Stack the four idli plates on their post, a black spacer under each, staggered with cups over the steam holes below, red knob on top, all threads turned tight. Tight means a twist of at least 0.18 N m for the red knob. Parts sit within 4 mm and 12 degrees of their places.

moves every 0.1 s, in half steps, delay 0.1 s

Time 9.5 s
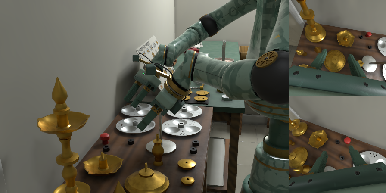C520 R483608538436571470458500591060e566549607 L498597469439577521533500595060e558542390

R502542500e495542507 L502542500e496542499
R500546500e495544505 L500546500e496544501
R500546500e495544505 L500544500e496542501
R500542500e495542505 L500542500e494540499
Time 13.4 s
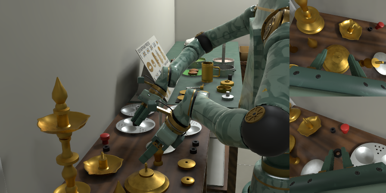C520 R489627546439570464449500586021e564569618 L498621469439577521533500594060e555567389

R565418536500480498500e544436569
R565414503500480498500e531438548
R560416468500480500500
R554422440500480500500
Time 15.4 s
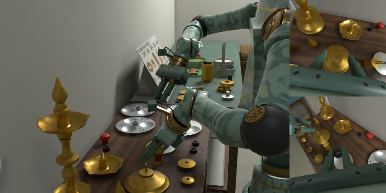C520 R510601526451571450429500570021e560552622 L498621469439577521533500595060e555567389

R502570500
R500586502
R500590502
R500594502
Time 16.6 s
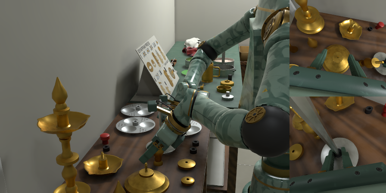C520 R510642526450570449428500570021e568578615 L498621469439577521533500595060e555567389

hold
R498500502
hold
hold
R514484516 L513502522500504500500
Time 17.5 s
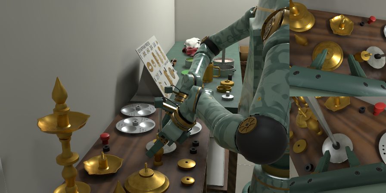C520 R516635534450571451431501572047e572574622 L505622480442577526540500591060e554573394

R507458594502532498500 L560508597500522500500
R497464597501538496500 L560508597498520500500
R495464600501540496500 L562508597500520498500
R497464597502538498500 L556508597500522498500
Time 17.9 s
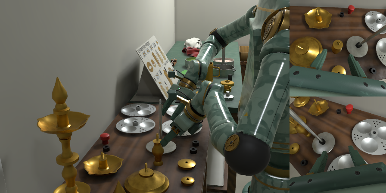C520 R518626554441572464449501586060e583568634 L517623500446577534554501584060e552587407

R497464597502538498500 L548508600500522498500
R497464597501538496500 L539506606500522500500
R497466599501538496500 L531506607500522500500
R497464599501540496500 L525508610500522498500
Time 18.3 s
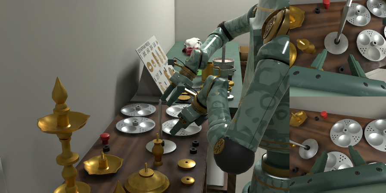C520 R517619574436574482475502597060e593561641 L527625521453578541566500575060e550598425

R499464597502540498500 L521508608500522498500
R499464595502538498500 L517506609500522498500
R500468591501536496500 L517506609500520498500e486502593
R500472575501530496500 L517506609502520498500e490498592
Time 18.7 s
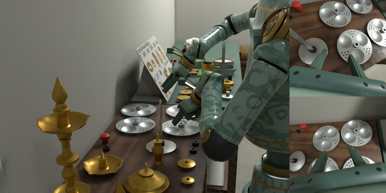C520 R517612595435576501503501600060e601554645 L531627544460579547577501563060e546601445

R501482552502520498500 L516506603502520500500
R500490526502510500500 L511506581500516500500
R499496508 L508504557500512498500
L504500528
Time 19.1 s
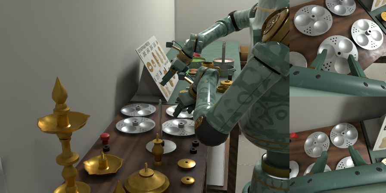C520 R517609604437577509515501599060e605551647 L534628564467579551585501553060e544600463

L501500508502502500500
hold
hold
R502500500 L498516502500500500484
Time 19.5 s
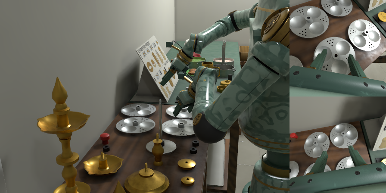C520 R517608604436577509515500599060e605551647 L535628566468579553586500552060e544599466

L495536507
L493550509
L493552509
L497546505
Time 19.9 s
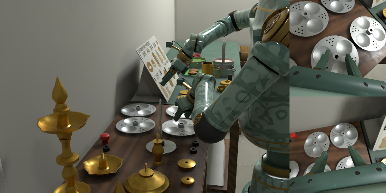C520 R517609604436577509515500599060e605551647 L534636568468579552585500552044e544599466

L500534502
L500518500
hold
hold
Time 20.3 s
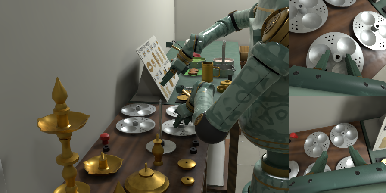C520 R517609604436577509515500599060e605551647 L533642568468579553586500552044e545600467

L502498498500500500468
hold
hold
hold
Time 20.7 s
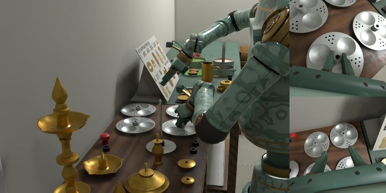C520 R517609604436577509515500599060e605551647 L533642568468579553586500552021e545600467

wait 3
L500498502e474480503
Le445456508
Le431438513
Le432432519
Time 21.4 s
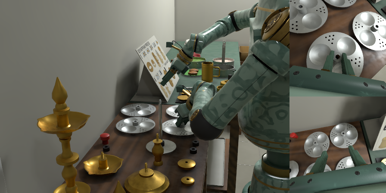C520 R517608604436577509515500599060e605550647 L534642568468579553586500552021e540596468

Le439428524
L500498500e445426530
Le454424534
Le461422540
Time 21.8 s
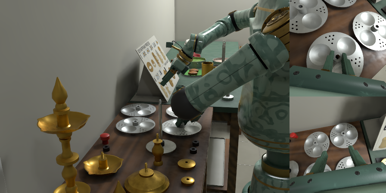C520 R517609604437577509515500599060e605550647 L534642568468579553586500552021e527581473

L500482498500500500500e470430532
L500460498e478446515
L497434496500494500500
L495416491500486500500
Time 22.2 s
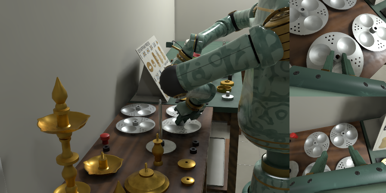C520 R517609604436577509515500599060e605550647 L533638568468579553586500552021e521568479

L490412483500476500500
L487422478500468500500
L485432476500466500500
L485436476500464500500
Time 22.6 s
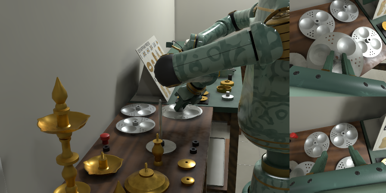C520 R517609604436577509515500599060e605550647 L531622565461579547577500564021e517560478

L485436476500464502500
L487434476500464502500
L486434474500464500500
L486434474500462500500
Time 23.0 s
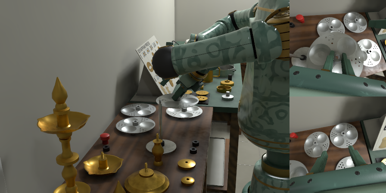C520 R517609604436577509515500599060e605550647 L528609560450579536558500581021e516555480

L486436474500462500500
L486436474498464500500
L489446477498470500500
L492458483500478502500
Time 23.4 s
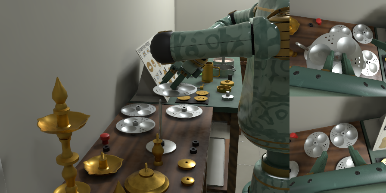C520 R517609604436577509515500599060e605550647 L525596554443579522535499594021e515544483

L497476490500486502500
L499488496500494500500
hold
hold
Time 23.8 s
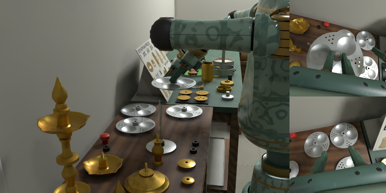C520 R517609604436577509515500599060e605550647 L524590552440579515525500597021e515537484

L497500496
L487502478
L476502455
L463504432e476512425
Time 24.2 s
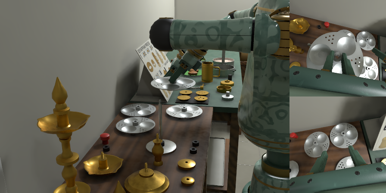C520 R517609604436577509515500599060e605550647 L523591550440579515525500597021e515537482

L455506421e478518410
L453506420
L458506425
L473516449
